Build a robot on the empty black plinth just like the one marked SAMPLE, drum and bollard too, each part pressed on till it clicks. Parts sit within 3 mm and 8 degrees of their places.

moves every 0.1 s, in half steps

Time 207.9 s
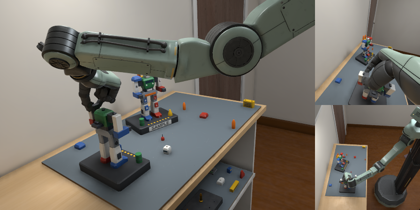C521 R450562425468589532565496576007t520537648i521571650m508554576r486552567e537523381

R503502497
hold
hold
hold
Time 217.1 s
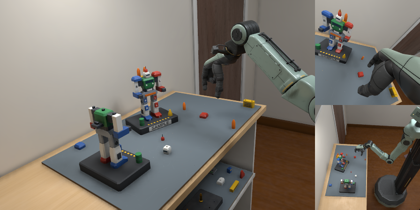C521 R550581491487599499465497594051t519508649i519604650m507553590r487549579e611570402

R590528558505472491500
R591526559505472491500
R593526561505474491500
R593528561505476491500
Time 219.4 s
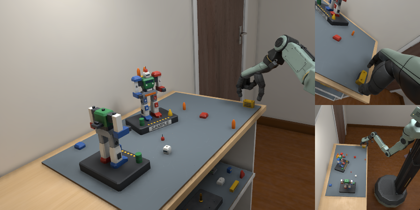C521 R598603524498600502426497567044t519513649i520599650m507553590r487549579e625565421

R500534500t500504500i500496500
R500526500t500504500i500495500
R500516500t500504500i500495500
R500508500t500504500i500495500
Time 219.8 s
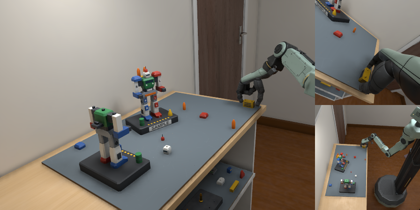C521 R598609524498600502426497568037t519517649i520594650m507553590r487549579e625565420

Rt500504500i500495500
Rt500504500i500495500
Rt500504500i500494500
Rt500504500i500494500
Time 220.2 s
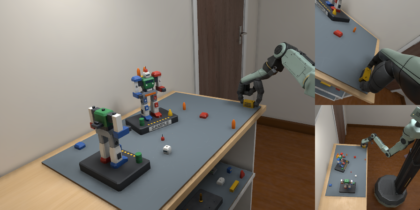C521 R598609524498600503426496568029t519522649i520588650m508553590r487549579e625565420

Rt501500500i500498500
Rt501507498i501492498m500500499r500500499
R500502500t501515497i502485496m500500496r500500496
Rt501521496i502480495
Rm500500496r500500496
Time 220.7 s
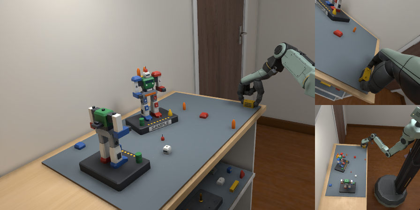C521 R598610524498600503426496568026t519523648i520585650m508553587r487549577e625565420

Rt501521496m500500496r500500497
Rm500500496r500500497
R500498500m500500496r500501497
R500488500
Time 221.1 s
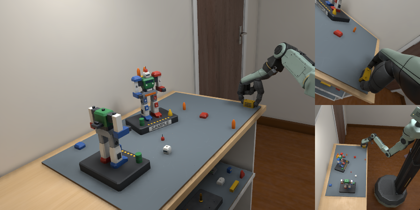C521 R598610524498600503426497568026t519524649i520585650m508553581r487549572e625565420

R495472496t502521496m500500496r500501497
R476448482
R453430463m500501497r500501497
R429436445
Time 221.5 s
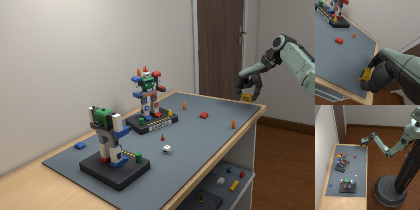C521 R595601521498600503426496568026t519524649i520585650m508553577r486550569e624566418

R412454433497498500500
R403466428
R403470428
R403470428499498502500
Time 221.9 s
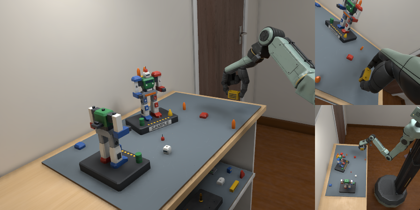C521 R575591506498600503426497567026t519524649i520585650m508554576r486551568e618569410

R403470428
R406472428
R405470430500498500500
R405470430
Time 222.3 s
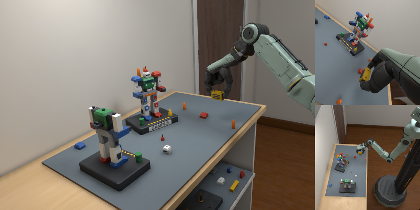C521 R552583488498600503425497567026t519524649i520585650m508554576r486551568e613570404

R406470428499498502500
R405470430
R405470430499498502500
R405470430
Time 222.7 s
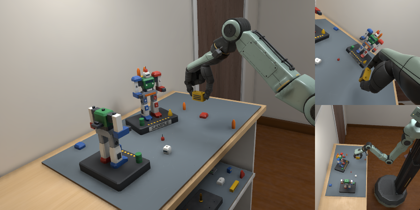C521 R531577472498600503425497566026t519524649i520585650m508554576r486551568e606569402

R405470430499498502500
R405470430497496500500
R405470430
R406470428
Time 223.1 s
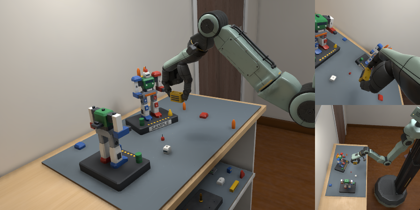C521 R512571458498600502424497565026t519524649i520585650m508554576r486551568e594566402

R406468428
R405468430
R405470430500498500500
R405470430
